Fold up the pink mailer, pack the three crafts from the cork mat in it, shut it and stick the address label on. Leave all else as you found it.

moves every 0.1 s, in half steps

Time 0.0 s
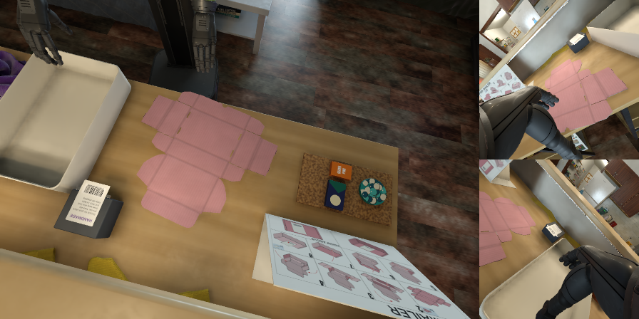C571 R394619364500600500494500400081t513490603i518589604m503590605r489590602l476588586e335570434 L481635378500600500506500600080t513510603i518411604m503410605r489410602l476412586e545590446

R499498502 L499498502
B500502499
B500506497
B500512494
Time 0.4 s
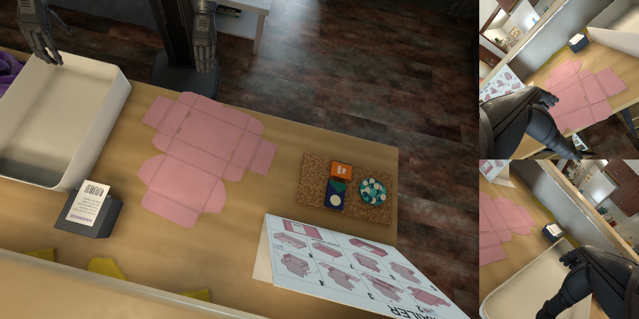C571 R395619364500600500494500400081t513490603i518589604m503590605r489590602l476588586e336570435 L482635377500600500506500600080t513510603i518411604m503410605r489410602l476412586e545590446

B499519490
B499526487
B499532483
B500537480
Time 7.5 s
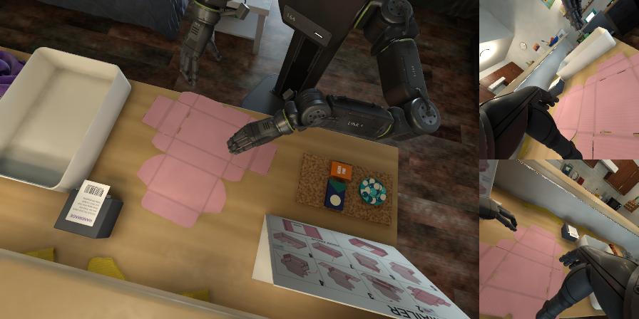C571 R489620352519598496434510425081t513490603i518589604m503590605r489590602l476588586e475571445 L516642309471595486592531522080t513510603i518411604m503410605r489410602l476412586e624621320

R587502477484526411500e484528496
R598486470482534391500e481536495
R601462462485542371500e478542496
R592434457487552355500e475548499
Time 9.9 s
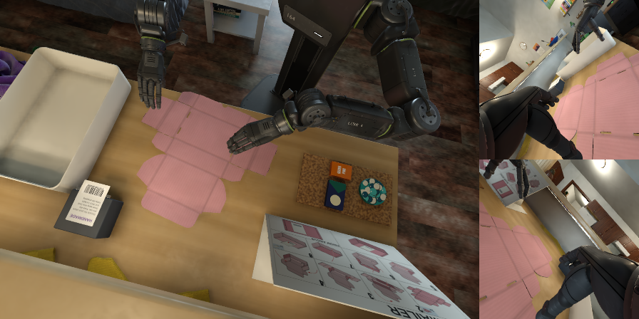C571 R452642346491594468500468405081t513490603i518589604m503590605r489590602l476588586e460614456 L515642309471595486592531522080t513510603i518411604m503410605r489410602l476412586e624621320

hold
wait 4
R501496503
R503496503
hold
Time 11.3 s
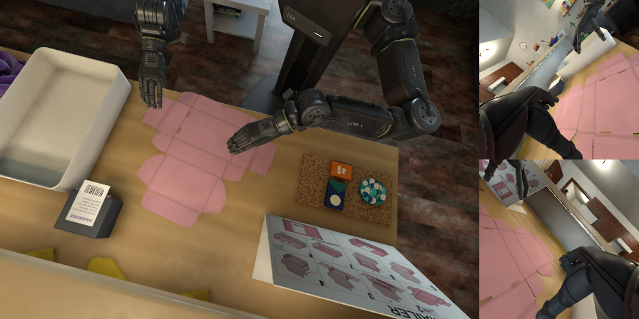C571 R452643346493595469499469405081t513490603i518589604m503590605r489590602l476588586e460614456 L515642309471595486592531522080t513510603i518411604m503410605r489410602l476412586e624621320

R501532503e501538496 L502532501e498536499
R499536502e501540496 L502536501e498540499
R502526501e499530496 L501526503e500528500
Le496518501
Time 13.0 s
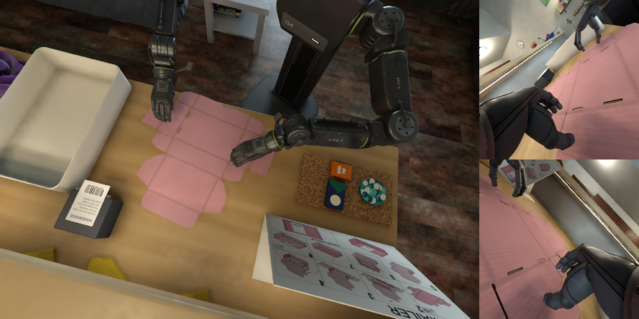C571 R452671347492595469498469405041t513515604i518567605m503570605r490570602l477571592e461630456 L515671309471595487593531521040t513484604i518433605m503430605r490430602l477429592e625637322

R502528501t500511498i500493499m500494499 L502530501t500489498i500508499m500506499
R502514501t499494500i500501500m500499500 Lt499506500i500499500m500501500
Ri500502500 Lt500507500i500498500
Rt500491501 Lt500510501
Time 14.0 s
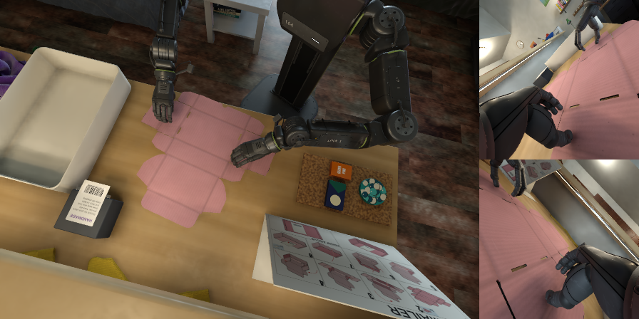C571 R452672347492595469498469405039t512516603i518568605m503568605r490569602l477570592e461631456 L515672309471595486593531521038t512483604i518433605m503432605r490431602l477430592e624638322

R530508511t501485501e498496510 L511510476t501517500
R541508515t503484501 L514510469t499519500
R551508517t505484501 L516510463t495520500
R558510517t507484501 L518510457t492520500
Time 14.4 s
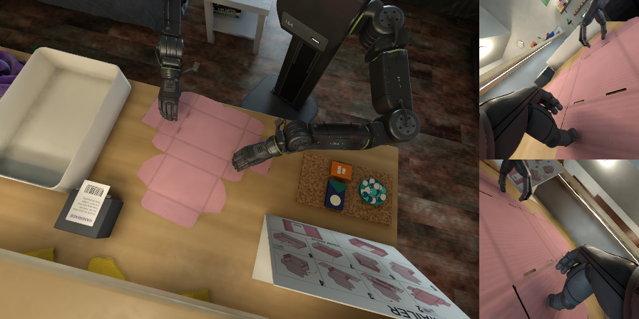C571 R458672349492595469498469405043t507512604i518568605m503568605r490569602l477570592e461630458 L516672305471595487593531521041t521486604i518433605m503432605r490431602l477430592e625637321

R560512516t509486500 L518512457t490519499
R559512513t511487500 L515512459t488517499
R553514511t513488500 L513514464t487515498
R546514508t513489500 L512516468t487513498
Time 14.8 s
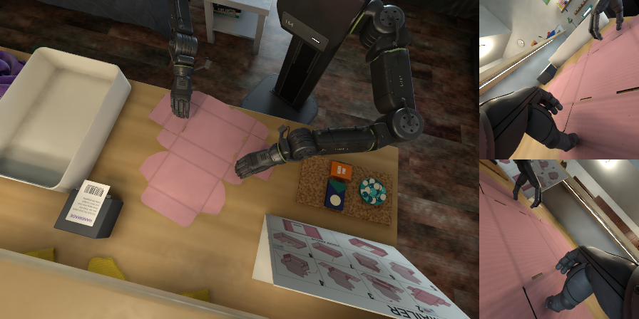C571 R467672351492595469499469405046t508509605i518568605m503568605r490569602l477570592e461632460 L519671299472595487593531521046t518492604i518433605m503432605r490431602l477430592e626636321

R534514506t513490499 L509516476t486512498
Rt513490499 Lt486510499
Rt513490499 L504514489t487508499
Rt511491500 Lt489507498
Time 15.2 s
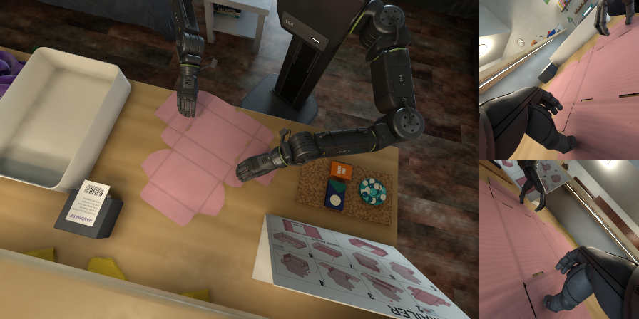C571 R471672352492595470499469405046t512509604i518568605m503568605r490569602l477570592e461632460 L519671297472595487593530522047t513492605i518433605m503432605r490431602l477430592e626635321

Rt511491500 Lt489506498
Lt491504498
R504512499t511492500 L502514494t493503499
Lt495501500
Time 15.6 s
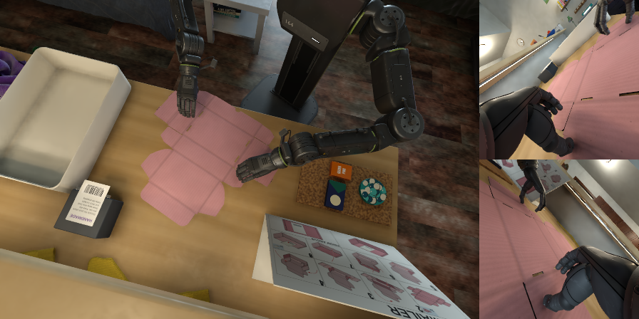C571 R471672352492595470499469405046t513510604i518568605m503568605r490569602l477570592e461632460 L519672296472595487593530522047t509493603i518433605m503432605r490431602l477430592e626636321

Lt497500500
R503510499t510493500 L501508496t498500500
R504508499 L502506494t500500501
R511508500 L502504488t500499501
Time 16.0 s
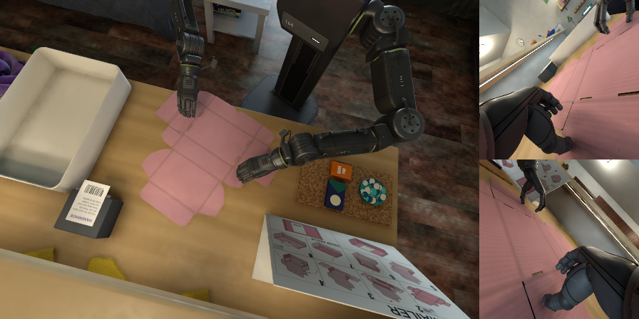C571 R471672352492595470499470405046t514509604i518568605m503568605r490569602l477570592e461632460 L520672296472595486593530521045t508491603i518433605m503432605r490431602l477430592e626636321

R522508499t509494500 L502504482t501499501
R530508500 L502506477t501499501
R536508500t506496500 L501506475t502500501
R533508502t506497501 L500506477t502500501
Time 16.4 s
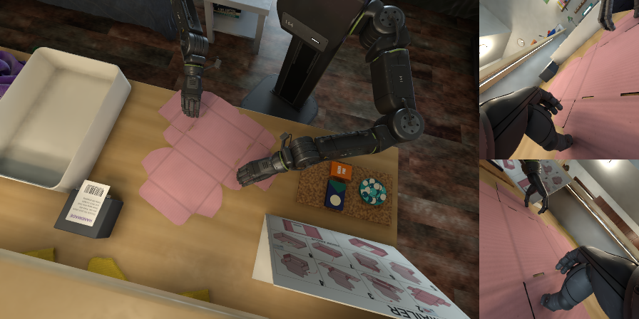C571 R475672352492595470499470405047t516508604i518568605m503568605r490569602l477570592e461633460 L520672293472595486593531521043t510488604i518433605m503432605r490431602l477430592e626635321

R530508500t505497501 L501506479
Rt504497501 Lt501502500
Rt504497500
Rt505498500
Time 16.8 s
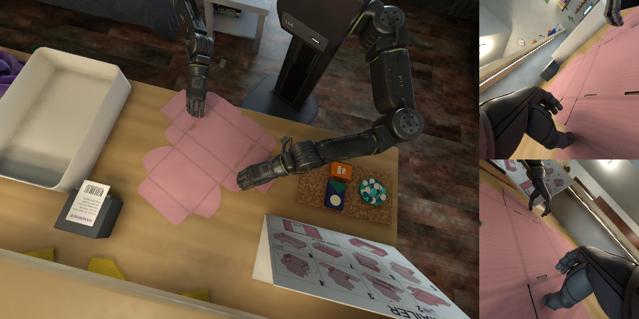C571 R478672352492595470498469405046t513509605i518568605m503568605r490569602l477570592e461634459 L520672290472595486593531521042t514487604i518433605m503432605r490431602l477430592e625635321

R504508499 Lt499503500
hold
R503504499t506492500i500505500m500505500r500505500l500506500 L500502500500500500500t498508500i500496500m500496500r500497500l500496500
R503492497t506485499i500511500m500511500r500511500l500508499 L500490500t498515500i500491500m500491500r500491500l500493500
R504478489502496501500t507478497i500515500m500515500r500515500l500510497 L500478511t498523499i500486500m500486500r500487500l500490498
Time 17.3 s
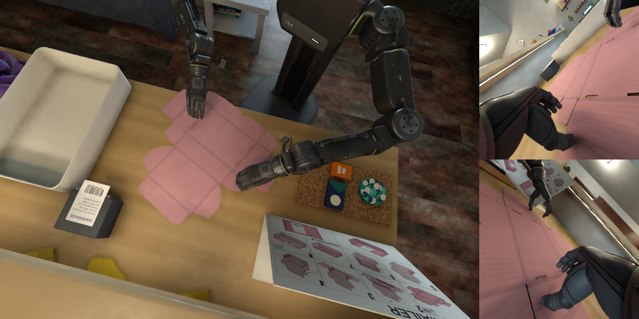C571 R479671352492595470498470405059t516504605i518575605m503575605r490576603l477577591e461634459 L520671290472595486593530521054t513493605i518426605m503426605r490426602l477425591e625635321

R504464465506486507500t505473494i500516499m500516500r500516500l500509496 L503466537502500501500t498527496i500484499m500484500r500484500l500489496
R505452440510476512500t499485496m500512500 L506460570502500501500t500520495i500487499m500487500l500490495
R506448419513470517500t495498500i500505499r500506499l500506497 L507456598503498499500t501505499m500492500r500493500l500492496
R507448411517466519500t494505502l500506497e518446392 L507456613505498498500t501497501r500496500e517484500
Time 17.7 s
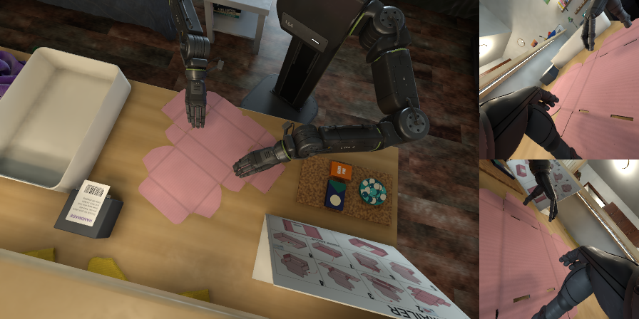C571 R479665343490596474511475404081t517484601i518589604m503589605r489589602l477582589e462629450 L521666299472595487593530522080t512516601i518411604m503412605r489412602l477415587e628633321

R508446407517464519500r500501500l499506497 L507454620t500495502e509484499
R508444409517464519500t498503501 L507454620505498498500e505484498
R508446409516464521500 L507456622505500498500t500499501
R508448409516464521500 L507454622507500498500
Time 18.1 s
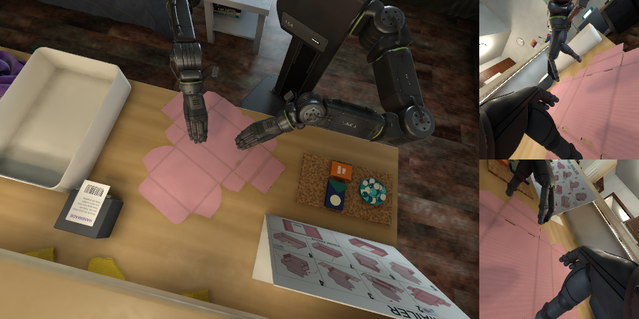C571 R480655326484597483536490407081t513489603i518589604m503590605r489590602l476588586e467620430 L522657322474596489593528524080t513511603i518411604m503411605r489410602l477412586e630631321

R508450414515466518500 L507454622507500498500
R508458426513470516500 L507456620505498498500
R506472453 L507460609505498498500
L505466591
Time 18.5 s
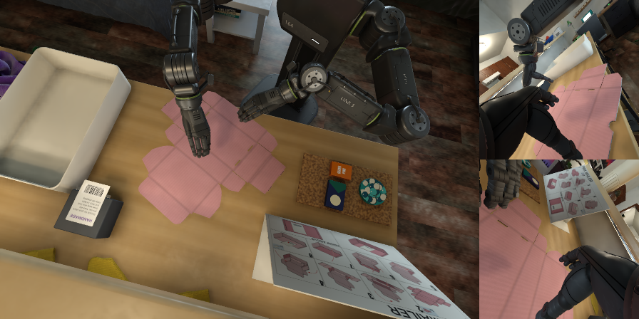C571 R481649314479597487551500414081t513489603i518589604m503590605r489590602l476588586e479615412 L523650341474596492593527526080t513511603i518411604m503411605r489410603l477412586e625629320

R499496497499498502500 L504480559
hold
hold
hold
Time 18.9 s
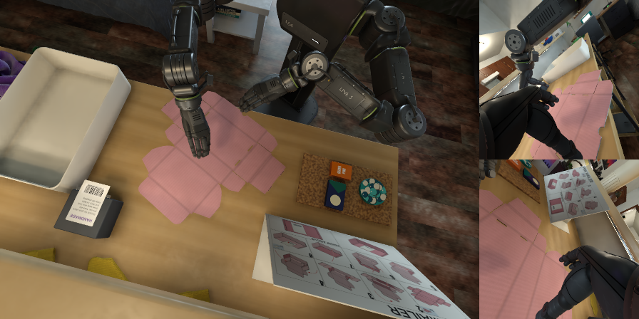C571 R481648313478597487551500414081t513489603i518589604m503590605r489590602l476588586e480615411 L524649346475596493593526526080t513511603i518411604m503411605r489410603l477412586e621628320

hold
L499498502
hold
R501500504
L499498504
R501500504
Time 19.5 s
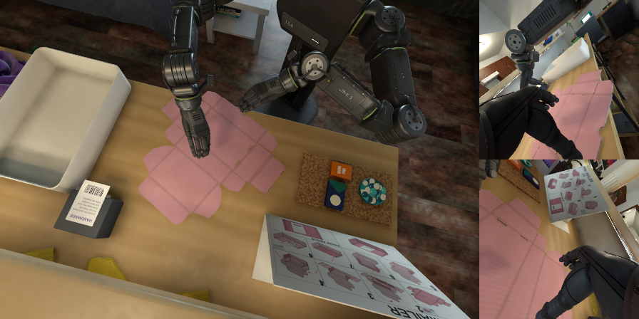C571 R481649314478597487551500414081t513489603i518589604m503590605r489590602l476588586e480615412 L524648346475597493593526526080t513511603i518411604m503411605r489410603l477412586e621628320

hold
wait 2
Lm500502500
Li498500500m500516498r500509501l500503502
Li497500500m500540486r500538494l501520506
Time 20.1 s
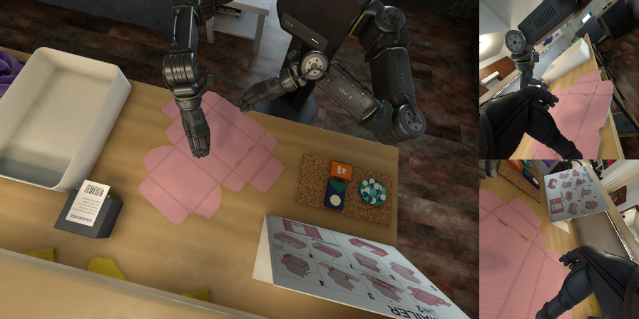C571 R481649314478597487551500414081t513489603i518589604m503590605r489590602l476588586e480615412 L523648346475596493593526526080t513510603i517411604m503415605r489412603l477412586e621628320

Li496500500m501547466r502554470l505548495
Li497500500m502534462r502543454l506551471
Lm502513472r502519464l504532461
Lm501503488r501503484l501508470
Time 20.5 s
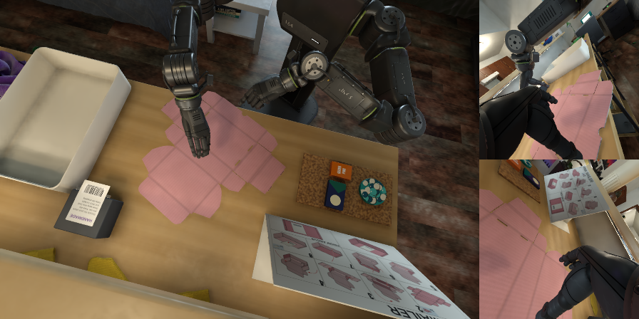C571 R481649314478597487551500414081t513489603i518589604m503590605r489590602l476588586e480615412 L523648346475596493593526526061t513511603i513411604m505463566r491467562l482468563e621628320

Ll500500490
Lr500499496l501500496
Rm500498500 Ll500500498
Ri498500500m500484498r500490501l500497502
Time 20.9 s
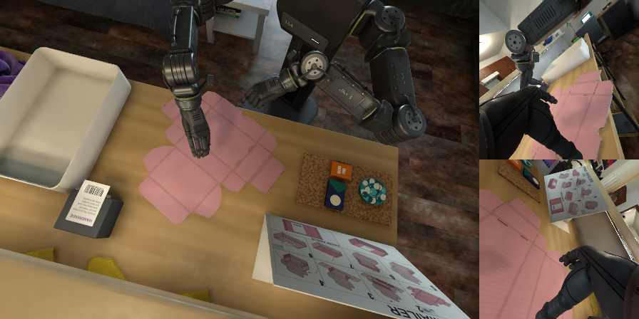C571 R481649314478597487551500414081t513489603i518589604m503590605r489590602l476588586e480615412 L523648346475596493593526526061t513511603i513411604m505464563r492466557l482468551e621628320

Ri497500499m500460486r500465495l502480506
Ri496500499m501452466r501447473l505452495
Rm502466462r502457458l506449471
Ri498502499m502486472r502479462l504468462
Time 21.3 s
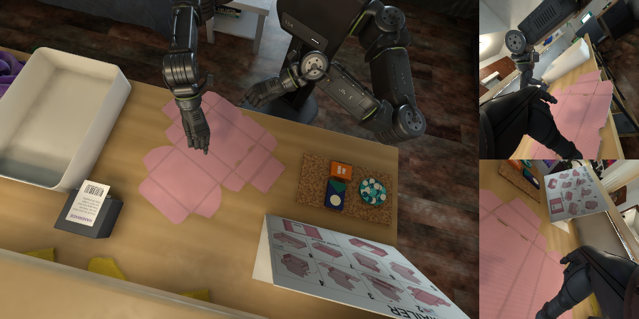C571 R481649314478597487551500414061t513489603i514586605m504539575r491537578l481541581e480615412 L523648346475596493593526526061t513511603i513411604m505464563r492466556l482468550e621628320

Rm501497488r501497480l501491470
Rr500500494l500500489
Rr500500496l501500496
Rt500504501i500499500r500500498 Lt500499500i500501500
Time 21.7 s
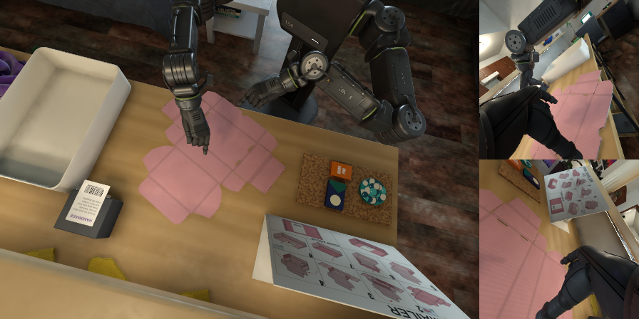C571 R481649314478597487551500414059t513489603i513586605m505536563r492533557l482532552e480615412 L523648346475596493593526526061t513511603i513411604m505464563r492466556l482468550e621628320

R502516501t500502501i500501500r500500498 L497516503t500494501i500506501
R502546494 L492544504t500491500i500510498
R505576487l500501499 L487572506t500488495i500515490e496536505
R504594482 L485588507t500487488i500513487e493544508
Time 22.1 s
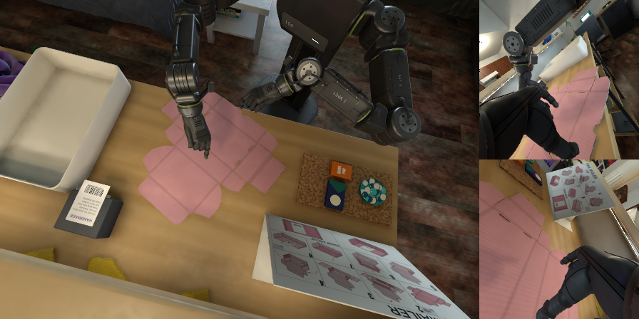C571 R481657312478597487551500414057t513491604i513586605m505536563r492533556l482532551e480619411 L522656347475597493593526526041t513499602i513427599m505464563r492466556l482468550e621632320

R504594482 L485590507t500488492i499506497m500500499e495548509
R505588485 L486586508t500487497i500510499m500500498r500500498l501499498e492546510
R503572491 L490574505500500500500t500500497i500501497m499500500r500500499l501500500e497540509
R501554496 L493562502t500499498i501500499m499500500
